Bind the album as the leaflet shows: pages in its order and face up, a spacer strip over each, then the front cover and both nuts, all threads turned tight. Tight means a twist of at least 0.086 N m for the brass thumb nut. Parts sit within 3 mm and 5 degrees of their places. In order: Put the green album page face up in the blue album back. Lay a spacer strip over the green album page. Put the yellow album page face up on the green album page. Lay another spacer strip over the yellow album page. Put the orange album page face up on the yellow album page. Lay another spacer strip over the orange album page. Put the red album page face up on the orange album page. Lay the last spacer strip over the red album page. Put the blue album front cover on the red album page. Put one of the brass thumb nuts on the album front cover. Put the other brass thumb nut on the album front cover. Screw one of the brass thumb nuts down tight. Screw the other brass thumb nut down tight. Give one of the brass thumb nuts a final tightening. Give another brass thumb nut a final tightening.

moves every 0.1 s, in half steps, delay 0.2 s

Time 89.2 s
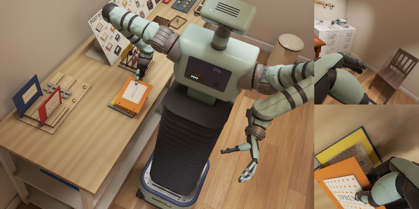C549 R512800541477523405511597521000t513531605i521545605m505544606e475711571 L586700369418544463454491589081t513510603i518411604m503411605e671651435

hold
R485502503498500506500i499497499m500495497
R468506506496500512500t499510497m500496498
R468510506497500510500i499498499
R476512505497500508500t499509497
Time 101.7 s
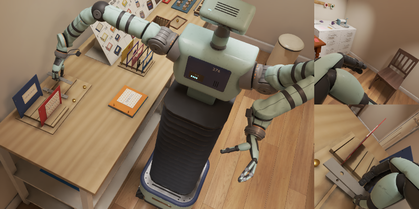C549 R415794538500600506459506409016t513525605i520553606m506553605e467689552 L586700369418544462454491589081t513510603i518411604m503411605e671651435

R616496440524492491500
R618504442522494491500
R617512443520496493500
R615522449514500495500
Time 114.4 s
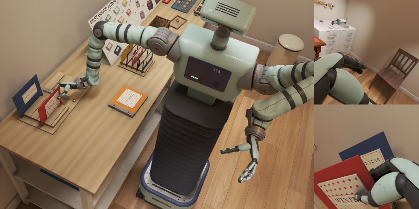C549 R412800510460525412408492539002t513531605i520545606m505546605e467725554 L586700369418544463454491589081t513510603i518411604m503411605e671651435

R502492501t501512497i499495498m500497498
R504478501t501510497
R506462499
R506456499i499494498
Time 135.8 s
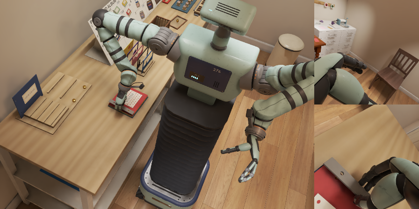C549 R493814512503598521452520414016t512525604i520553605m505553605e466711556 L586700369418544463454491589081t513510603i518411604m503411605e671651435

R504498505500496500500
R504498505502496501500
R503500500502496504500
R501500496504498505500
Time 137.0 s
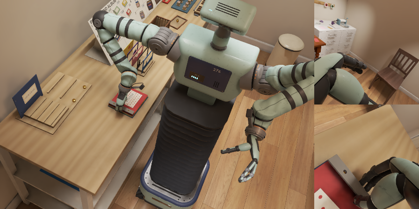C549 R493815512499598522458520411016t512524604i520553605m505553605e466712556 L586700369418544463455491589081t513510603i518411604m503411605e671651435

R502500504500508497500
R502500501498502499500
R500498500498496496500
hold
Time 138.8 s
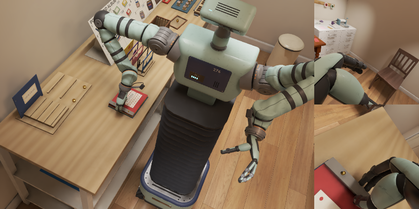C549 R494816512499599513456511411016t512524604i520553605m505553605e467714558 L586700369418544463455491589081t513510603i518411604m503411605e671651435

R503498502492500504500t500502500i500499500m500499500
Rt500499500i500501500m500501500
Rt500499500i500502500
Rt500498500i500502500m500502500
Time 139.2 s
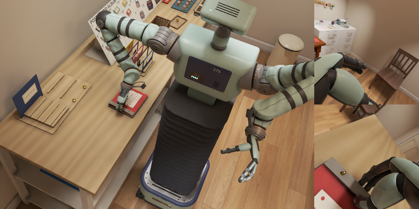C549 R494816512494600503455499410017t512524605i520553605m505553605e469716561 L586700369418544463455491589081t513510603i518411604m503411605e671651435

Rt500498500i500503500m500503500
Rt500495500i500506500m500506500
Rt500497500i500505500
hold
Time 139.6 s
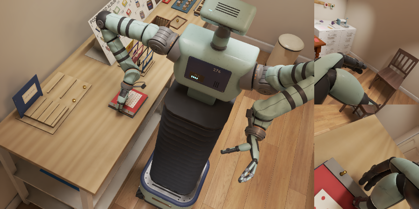C549 R494817512493600503455499410022t512521605i520556605m505556605e469716561 L586700369418544463454491589081t513510603i518411604m503411605e671651435

hold
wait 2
R500466500m501500500
R497438498t501502500i500497500m501498500
R479432491t501506499m500498499
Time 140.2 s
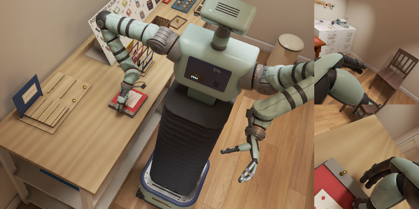C549 R494817512493600503455499410029t512519605i520560606m505560605e469716561 L586700369418544463454491589081t513510603i518411604m503411605e671651435

R455438483t501503500m500498500
R430448479504506495500
R412456483510514487500t500504499i500497499m500497499
R402452500521526476500t500502500i500497500m500496500
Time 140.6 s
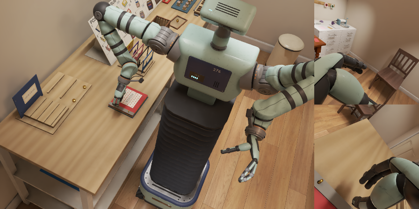C549 R488803511493600503456500410023t513523604i520558606m505558605e467699556 L586700369418544462454491589081t513510603i518411604m503411605e671651435

R397446517528538466500t500502500m500499500
R393452531522544461500t500499501m500499501
R392464543509546462500t500501500i500499500m500499500
R392482556496544469500t500506499i500497499m500497499
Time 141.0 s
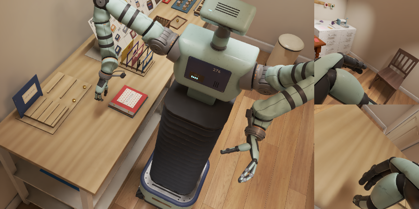C549 R467793511513598517441521422018t513525604i520555605m505555605e470676545 L586700369418544462454491589081t513510603i518411604m503411605e671651435

R399500563485540476500t500501500i500499500m500499500e495540546
R405514565477536480500t500499500
R400520565469536484500i500501500
R400522562464540488500i500501500
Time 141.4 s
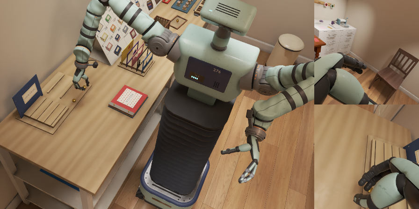C549 R441790524543590502425537445014t513527604i520553605m505554605e471680552 L586700369418544463455491589081t513510603i518411604m503411605e671651435

R399522559462544494500
R404520553458548498500
R414518547455552503500
R428514535453556509500
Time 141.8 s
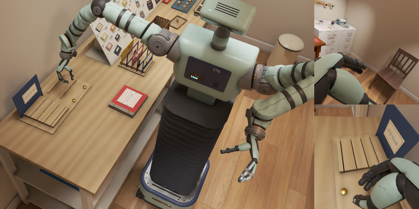C549 R418794536546581463413531461017t513525604i520554605m505554605e465701551 L586700369418544463455491589081t513510603i518411604m503411605e672651435

R442508523453556512500
R455504513456556514500
R462502504458558516500
R467502500458558516500
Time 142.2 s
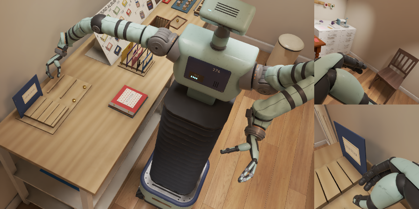C549 R403796541523565428403518486017t513524604i520554605m505554605e465717554 L586700369418544463455491589081t513510603i518411604m503411605e672651435

R470504500461556515500
R474504498466548512500
R481504498473536509500
R493504500484522505500
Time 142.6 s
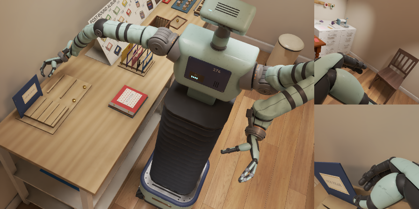C549 R393795541481539410403506523017t513524604i520554605m505554605e467724556 L586700369418544463455491589081t513510603i518411604m503411605e672651435

hold
R503498500
hold
R504498498
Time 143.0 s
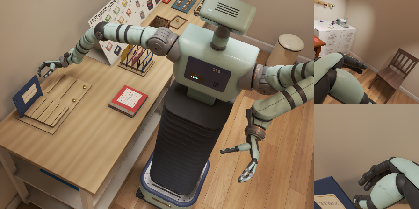C549 R389795541464526411408506539017t513524604i520554605m505554605e468727556 L586700369418544463454491589081t513510603i518411604m503411605e671651435

R499502482
R490508460
R486510449
R485510448
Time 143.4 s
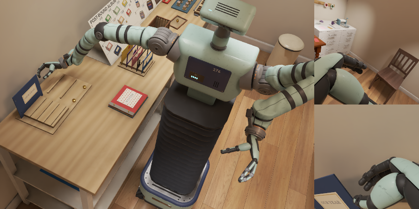C549 R388796538464526411408506539017t513524604i520554605m505554605e468727555 L586700369418544463454491589081t513510603i518411604m503411605e671651435

R484510452
R486508459
R492504474
hold
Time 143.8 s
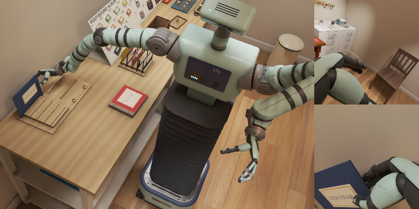C549 R384799526464526410408506539017t513524604i520554605m505554605e467732550 L586700369418544463454491589081t513510603i518411604m503411605e671651435

hold
Rt500501500i500499500m500498500
Rt500505500i500495500m500495500
Rm500495500
Ri500495500m500495500
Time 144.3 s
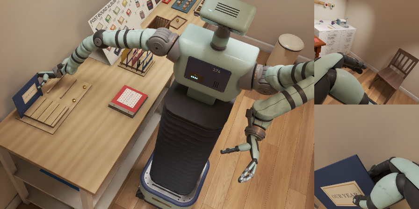C549 R383800524464526411408506539017t513525604i520554605m505554605e467733549 L586700369418544463454491589081t513510603i518411604m503411605e671651435

Rt500504500i500495500m500495500
Rt500504500i500495500m500495500
Rt500504500i500494500m500495500
Rt500504500i500495500m500495500
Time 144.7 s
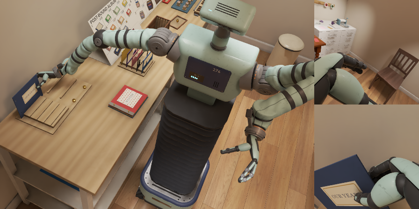C549 R383800524464526411408506539006t513529604i520548605m505548605e467733549 L586700369418544463454491589081t513510603i518411604m503411605e671651435

Rt500501499i500499499m500499499
Rt500506498i499498498m500498498
Rt501510496i498496497m499496497
R502478501i499497498
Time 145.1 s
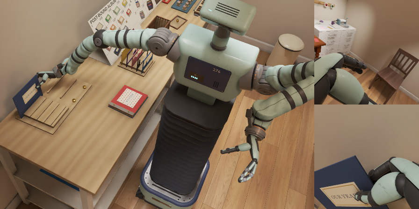C549 R383800524464526411408506539001t513531605i521544606m506544606e467733549 L586700369418544463454491589081t513510603i518411604m503411605e671651435

R500454500t501510496i499496498
R500444500t501509497
R500446503i499495498
R502464501
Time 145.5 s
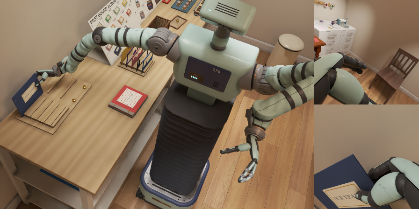C549 R383795524464526411408506539000t513533604i520545605m505544605e466728550 L586700369418544463454491589081t513510603i518411604m503411605e671651435

R502484501
R502494501
hold
R504494501499500502500
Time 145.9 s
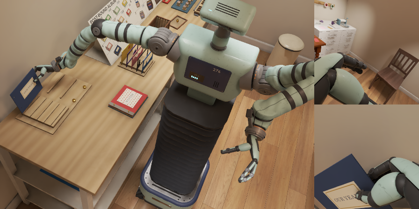C549 R382788525464526411408506539000t513533604i520544605m505544605e465721552 L586700369418544463454491589081t513510603i518411604m503411605e671651435

R530486508
R561474516
R586470523489502494500
R603474523478506486500
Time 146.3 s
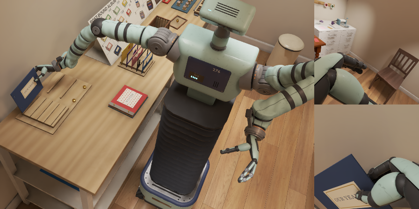C549 R385787525463526411408506539000t513533604i520544605m505544605e465718553 L585700369418544463454491589081t513510603i518411604m503411605e671651435

R615486520468510470500
R622498515460512454500
R625508510465508440500
R626512506475502431500
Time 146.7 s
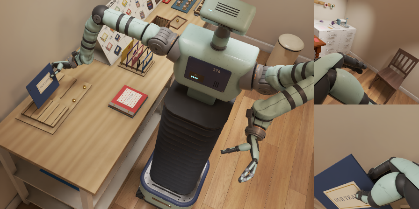C549 R406783530461517410413523543000t513533604i520544605m505544605e466703556 L586700369418544462454491589081t513510603i518411604m503411605e671651435

R626512503484498425500
R626512503488494423500
R626514503490492424500
R624516506492490426500
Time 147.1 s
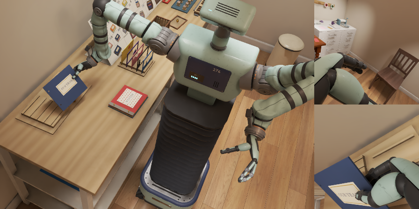C549 R437786531466519408444574537000t513532604i520544605m505544605e468689553 L586700369418544462454491589081t513510603i518411604m503411605e671651435

R620516508491492436500
R617518512491494443500
R616520516491496453500
R615520520490500464500
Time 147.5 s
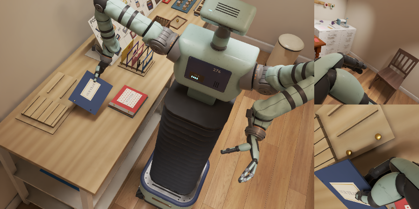C549 R460790531480526405482594529000t513532604i520544605m505544605e469686553 L586700369418544463454491589081t513510603i518411604m503411605e671651435

R613520524487504477500
R611520527487506487500
R607520532487510497500e512584547
R604520532488510503500
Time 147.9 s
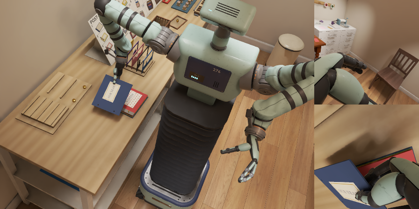C549 R488795536485521403509598519000t513532604i520544605m505544605e470699561 L586700369418544463455491589081t513510603i518411604m503411605e671651435

R591518527489510504500
R571514522490508503500
R543506513494504501500
hold
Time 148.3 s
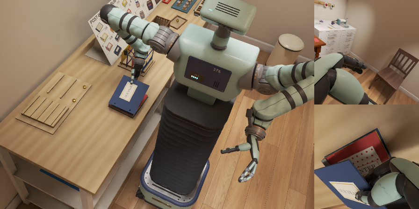C549 R509800542477511403509599509000t513532604i520544605m505544605e476717572 L586700369418544463455491589081t513510603i518411604m503411605e671651435

hold
R500498497
R498498499m500497499
R484498501497502500500t501509497
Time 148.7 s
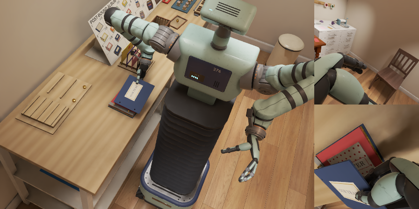C549 R513800543476510403509599508000t513532604i520544605m505544605e477718573 L586700369418544463454491589081t513510603i518411604m503411605e671651435

R467500500t501508498m500498500
R464506500497502500500
R472510501497502500500i499496499
R484508501497502500500
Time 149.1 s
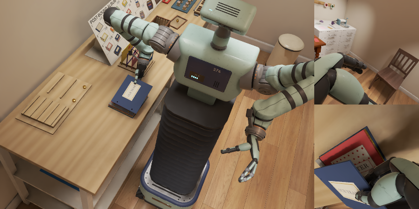C549 R509801543475509404509599507000t513532604i520544605m505544605e476717572 L586700369418544463454491589081t513510603i518411604m503411605e671651435

Rt501507498
hold
R501496498
Ri499497499
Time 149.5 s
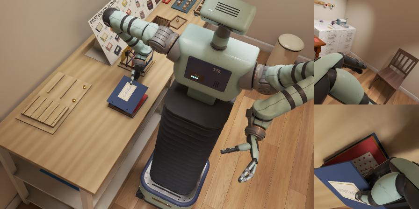C549 R505803543474507404509600505000t513532605i520544605m505545606e476718571 L586700369418544463454491589081t513510603i518411604m503411605e671651435

hold
R502500501498498499500
R500506503498496496500
R500508503499496494500
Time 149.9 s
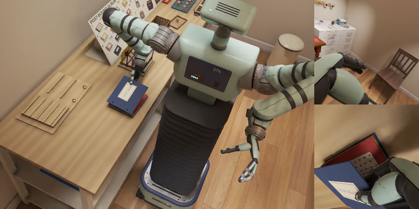C549 R505803543474507404509599504000t513532605i520544606m505544606e476718571 L586700369418544463454491589081t513510603i518411604m503411605e671651435

hold
hold
R503500500
R503502500501498498500
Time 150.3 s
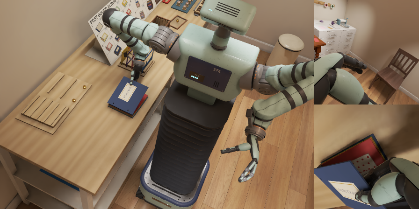C549 R505804544476507403512599504000t513532605i520544606m505544606e476718571 L586700369418544463454491589081t513510603i518411604m503411605e671651435

R501502498504500498500
R500500500505500496500
R503498502
R503498502
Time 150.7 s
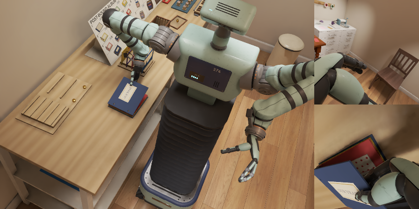C549 R505805544477509403513599506000t513532605i520544606m505545606e475718571 L586700369418544463454491589081t513510603i518411604m503411605e671651435

R503498502
R502498504
R504498505
hold
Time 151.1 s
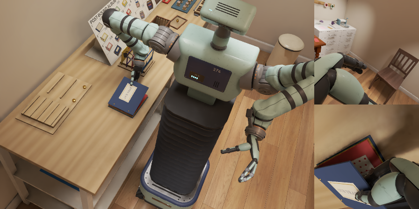C549 R505806544477510403514599507000t513532605i520544606m505545606e475718570 L586700369418544463454491589081t513510603i518411604m503411605e671651435

R502500501503500500500
R501504498
R501506498
R501504498501500498500
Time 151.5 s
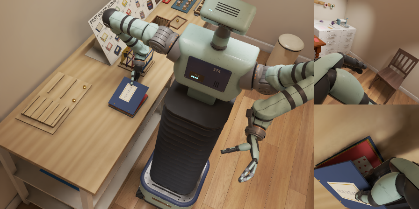C549 R505806545477511403514599508000t513532605i520544606m505545606e475718571 L586700369418544463454491589081t513510603i518411604m503411605e671651435

hold
R500498497
hold
R501498498
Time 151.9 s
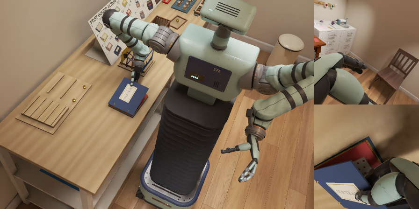C549 R505807545477512403515599509000t513532605i520544605m505545606e475719570 L586700369418544463454491589081t513510603i518411604m503411605e671651435

hold
R501498498507500498500
R501500498519500492500
R502508501524500488500
R502514501525500487500
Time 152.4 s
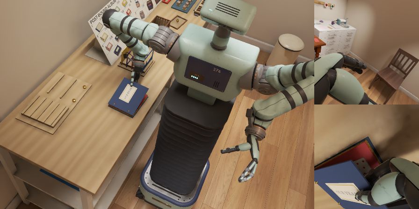C549 R505808545478516404516598513000t513532605i520544605m505545606e474717569 L586700369418544462454491589081t513510603i518411604m503411605e671651435

R502518501525500487500
R503518502525500487500m500497498
R502512501519500492500t501503499i500499499m500498499
Rt500499500i500501500m500499500
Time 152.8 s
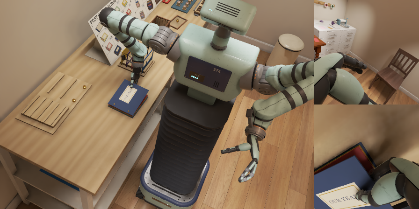C549 R506812546480536409526591531000t512533605i520544605m505545606e471714566 L586700369418544463454491589081t513510603i518411604m503411605e671651435

Rm499500500
Rt500498500i500502500m500501499
Rt500497500i500502500m500502499
Rt500496500i500504500m500503499
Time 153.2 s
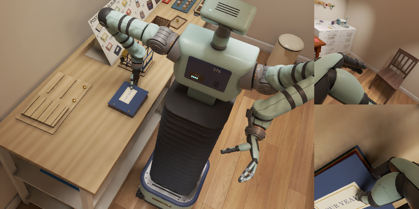C549 R506814546481542411528589536002t512531605i520545605m505547607e471714565 L586700369418544463454491589081t513510603i518411604m503411605e671651435

Rt501495500i500507500m500507499
Rt501497500
Ri500504500
Rm501505500
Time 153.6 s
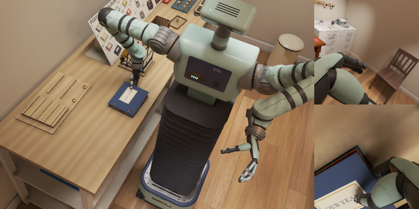C549 R506814546481542411528589536010t512527605i520550605m505551605e471714565 L586700369418544463454491589081t513510603i518411604m503411605e671651435

hold
Rm501505501
R502500501500500500500
Rm501505502
hold
